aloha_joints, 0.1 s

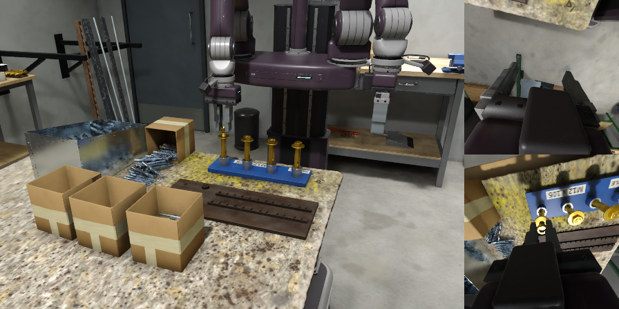R joints -14 18 36 114 0 12 -167, 342 -120 140, 1 0 -100, -2 100 0, 18. L joints 20 13 31 103 0 32 -109, 388 305 215, 0 0 -100, -100 0 0, 94. Torso joints 910. Base. Camera 1328 311 509, -85 -35 -39, -37 93 -2
[0.341, 0.223, 0.548, 1.801, 0.004, 0.566, -1.910, 1.00, -0.238, 0.310, 0.624, 1.996, -0.007, 0.206, -2.920, 0.20, 0.910, 0.000, 0.000, 0.000]

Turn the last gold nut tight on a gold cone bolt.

[0.341, 0.223, 0.548, 1.801, 0.004, 0.566, -1.910, 1.00, -0.237, 0.321, 0.626, 1.987, -0.008, 0.202, -2.935, 0.11, 0.910, 0.000, 0.000, 0.000]
